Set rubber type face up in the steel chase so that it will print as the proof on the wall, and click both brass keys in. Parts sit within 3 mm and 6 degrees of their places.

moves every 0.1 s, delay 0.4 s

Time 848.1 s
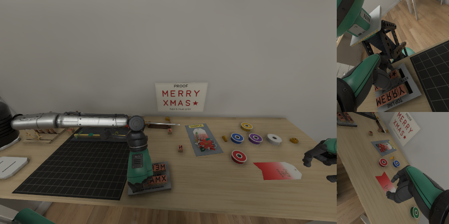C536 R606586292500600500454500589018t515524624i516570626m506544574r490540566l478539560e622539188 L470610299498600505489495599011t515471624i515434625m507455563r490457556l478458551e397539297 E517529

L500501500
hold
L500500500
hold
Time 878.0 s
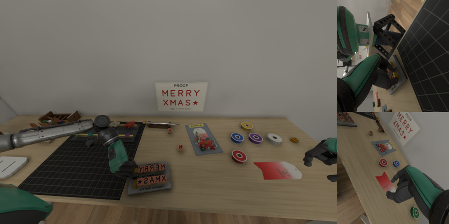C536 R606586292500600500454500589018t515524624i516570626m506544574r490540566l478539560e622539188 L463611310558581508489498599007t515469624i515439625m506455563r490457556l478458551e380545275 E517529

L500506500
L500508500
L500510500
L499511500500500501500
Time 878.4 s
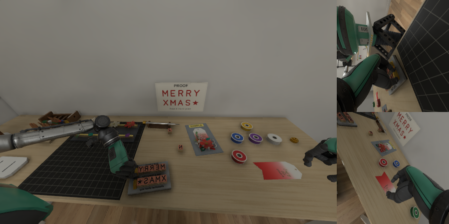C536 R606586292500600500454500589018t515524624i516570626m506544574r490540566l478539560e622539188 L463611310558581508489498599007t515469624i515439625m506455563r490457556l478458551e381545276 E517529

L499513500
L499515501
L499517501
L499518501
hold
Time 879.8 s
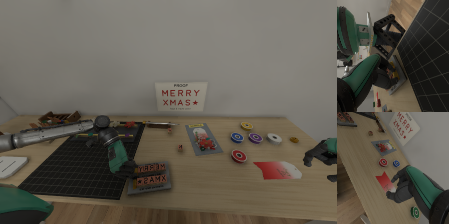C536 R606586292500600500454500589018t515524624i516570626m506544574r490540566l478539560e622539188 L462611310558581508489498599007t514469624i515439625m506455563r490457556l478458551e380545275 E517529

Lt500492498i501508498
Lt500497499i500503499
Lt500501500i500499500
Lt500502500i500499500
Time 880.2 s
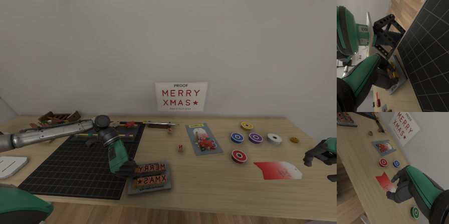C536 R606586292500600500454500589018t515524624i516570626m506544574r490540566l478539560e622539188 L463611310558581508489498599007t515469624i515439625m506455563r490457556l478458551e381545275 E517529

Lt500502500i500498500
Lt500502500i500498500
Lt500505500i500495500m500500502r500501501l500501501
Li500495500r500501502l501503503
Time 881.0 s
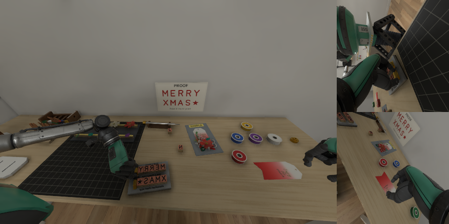C536 R606586292500600500454500589018t515524624i516570626m506544574r490540566l478539560e622539188 L463611310558581508489498599013t515473624i515435625m506455563r490457556l478458551e381545275 E517529

L503496501497500516500m500500502r500501503l500500502
L504495502497499521500m500500502r500500502l500500502e512505521
L505496502497499522500m500500502r500500502
L505496501497499522500m500500502r500500502
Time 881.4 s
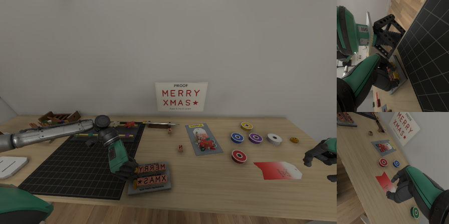C536 R606586292500600500454500589018t515524624i516570626m506544574r490540566l478539560e622539188 L462611310556582508489498599018t515476624i515431625m506456570r490460562l479461557e381545276 E517529

L504497500497499522500m500500502r500499501l500500501
L504496501497500522500m500500502r500499501
L504497501497500520500
L503498501498500513500
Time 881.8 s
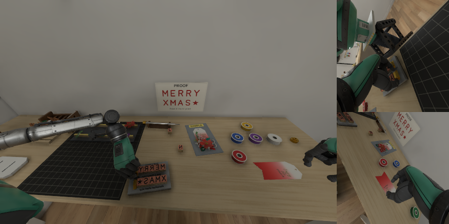C536 R606586292500600500454500589018t515524624i516570626m506544574r490540566l478539560e622539188 L463610310531595505489499599018t515476624i515431625m506457572r490461565l478461558e387548285 E517529

hold
hold
hold
hold
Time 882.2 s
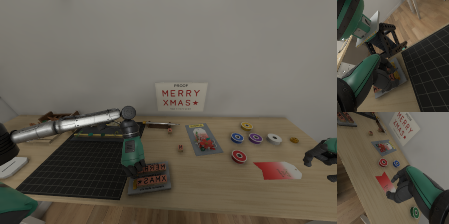C536 R606586292500600500454500589018t515524624i516570626m506544574r490540566l478539560e622539188 L464609310505600501489500599017t515476624i515431625m506457574r490460566l478461559e393551293 E517529

L500502499t500498500i499502500
L500504498t501495499i500504499
L499505499t501497500i500502500
L499504500t500495500i500505500
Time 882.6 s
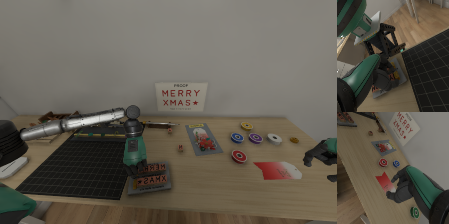C536 R606586292500600500454500589018t515524624i516570626m506544574r490540566l478539560e622539188 L464609310500600500489500599017t515476624i515431625m506457574r490460566l478461559e395551294 E517529

L500502500
Lt500496500i500505500
Lt500496500i501505500
L500500500t500501500i500501500
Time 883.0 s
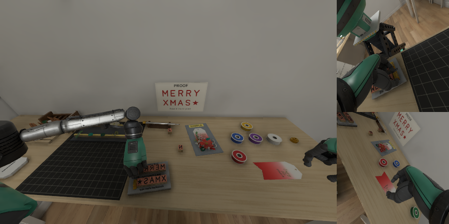C536 R606586292500600500454500589018t515524624i516570626m506544574r490540566l478539560e622539188 L463610310500600500489500599013t515473624i515433625m506457574r490460566l478461559e395552294 E517529

Lt500496499i500505499
Lt501491497i501508497m500500497r500500497l501500498
Lt501488496i502511496
L500502500t501489497m500500497r500500497l501500497
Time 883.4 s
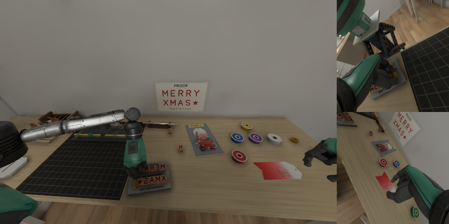C536 R606586292500600500454500589018t515524624i516570626m506544574r490540566l478539560e622539188 L463611310500600500489500599008t515470625i515437626m506457574r490460566l478461559e395552294 E517529

L500503500t501489497i502511497m500500497r500500497
L500504500m500500497r500500497l500500498
L500505500m500500497r500500497l500500498
L500506500
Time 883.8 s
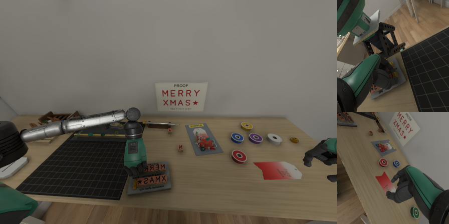C536 R606586292500600500454500589018t515524624i516570626m506544574r490540566l478539560e622539188 L463611310500600500489500599006t515469624i516438625m506456572r490460564l479461558e395552294 E517529

L499508500m500500497r500500497l500499498
hold
Lm500500497r500499498l500499498
L499505501
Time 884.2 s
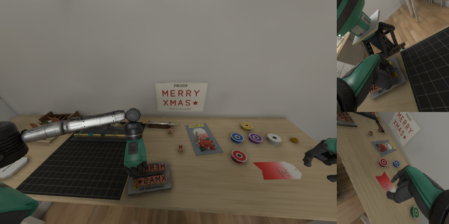C536 R606586292500600500454499589018t515524624i516570626m506544574r490540566l478539560e622539188 L463612310500600500489500599006t515469624i516439625m506456568r491460561l479460555e395552295 E517529

L499502501m500499498r499499499l500499498
L499501500
L499500500
L499499500m500499499r500499499
hold
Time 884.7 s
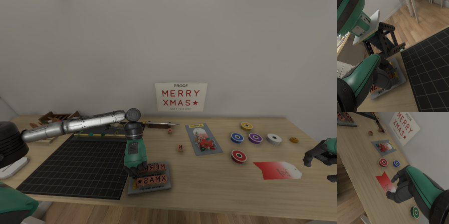C536 R606586292500600500454500589018t515524624i516570626m506544574r490540566l478539560e622539188 L463612310500600500489500599007t515469624i516439625m507456564r491459558l479459552e395552295 E517529

L500500500
Li501512496r500498499
hold
L500499500
L500498500
hold
L500498500
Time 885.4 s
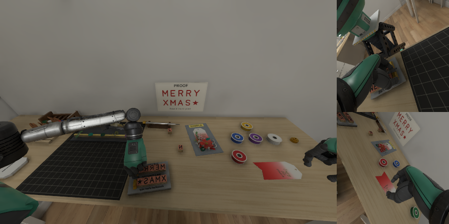C536 R606586292500600500454500589018t515524624i516570626m506544574r490540566l478539560e622539188 L463611310500600500489500599007t515469624i515439625m507454563r490457556l478458551e395552294 E517529

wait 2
Lt500495499i501506499
Lt500500499i500501500
Lt500501500i500499500
Lt500502500i500499500
Lt500502500i500498499
Lt500503500i500497499
Lt500502500
Lm500501503r500502502l500501502
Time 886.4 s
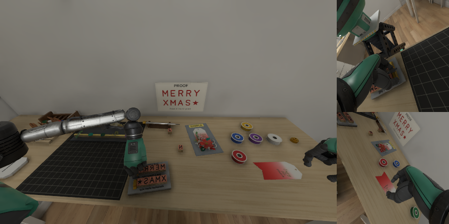C536 R606586292500600500454500589018t515524624i516570626m506544574r490540566l478539560e622539188 L463611310500600500489500599010t515470624i515437626m507455563r490457556l478458551e395552294 E517529

L500495500i500498500m500501506r500501504l500501503
L500487500r500502507l501503504
L496479498m500503505l501501505
L490473496m500501504r500500504
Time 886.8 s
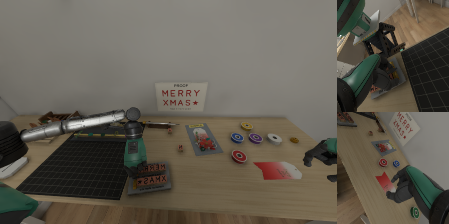C536 R606586292500600500454500589018t515524624i516570626m506544574r490540566l478539560e622539188 L463611310500600500489500599014t515473624i515434625m507455563r490457556l478458551e395552294 E517529

L481467492499499500500t500507500i499493500m500501504r500500502l500500503
L470462488t500513500i499488500r500500502
L464463485t500515500i500486500m500500502l500500502
L464468484m499499502r500500502
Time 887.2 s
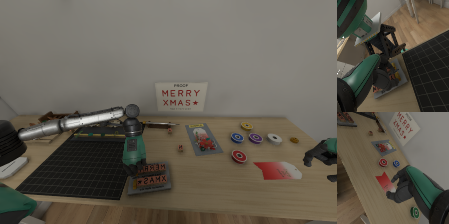C536 R606586292500600500454500589018t515524624i516570626m506544574r490540566l478539560e622539188 L463606310500600500489500599014t515473624i515432625m507456569r490459562l479461555e394550294 E517529

L470476487r500501501
L478485490m500499501r500501501
L487492494
L494497498
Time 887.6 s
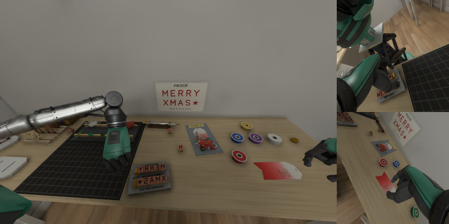C536 R606586292500600500454500589018t515524624i516570626m506544574r490540566l478539560e622539188 L452592305501600500488500599030t515484624i515422625m507457573r490459565l478461558e386544284 E517529

hold
hold
hold
hold
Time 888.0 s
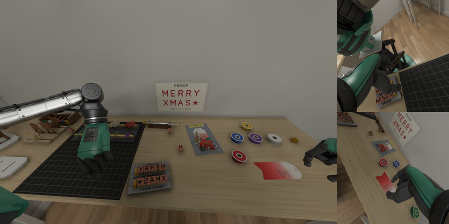C536 R606586292500600500454500589018t515524624i516570626m506544574r490540566l478539560e622539188 L443585301501600500488500599038t515489624i515417625m506456574r490460566l478461559e380540275 E517529

hold
hold
hold
hold
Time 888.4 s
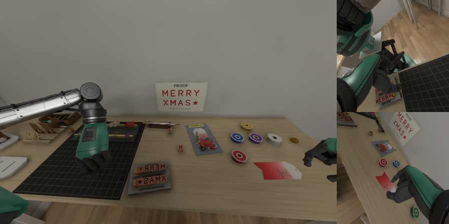C536 R606586292500600500454500589018t515524624i516570626m506544574r490540566l478539560e622539188 L442585301500600500488500599038t515489624i515417625m506456574r490460566l478461559e380540275 E517529

hold
hold
hold
hold
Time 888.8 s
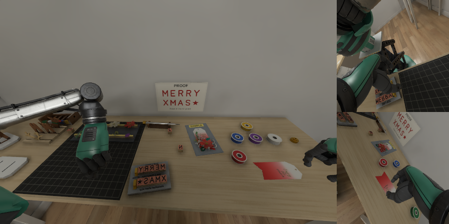C536 R606586292500600500454500589018t515524624i516570626m506544574r490540566l478539560e622539188 L442585301500600500488500599038t515489624i515417625m506456574r490460566l478461559e380540275 E517529

hold
hold
hold
hold
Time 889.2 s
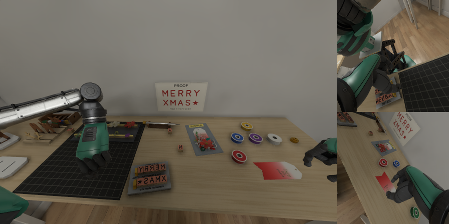C536 R606586292500600500454500589018t515524624i516570626m506544574r490540566l478539560e622539188 L442585301500600500488500599038t515489624i515417625m506456574r490460566l478461559e380540275 E517529

done
